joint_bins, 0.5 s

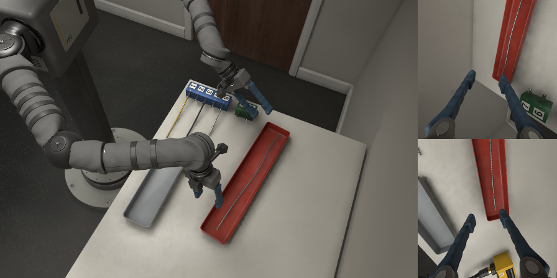R joints 82 43 -77 63 -137 103 -87, 698 -396 962, 19 -5 -98, 95 -26 19, 60. L joints 83 11 -91 70 -155 60 -46, 785 -48 989, 75 -24 -61, -59 18 -79, 60. Camera 782 -810 1998, -12 51 -85, 96 27 3

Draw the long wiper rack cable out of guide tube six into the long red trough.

done
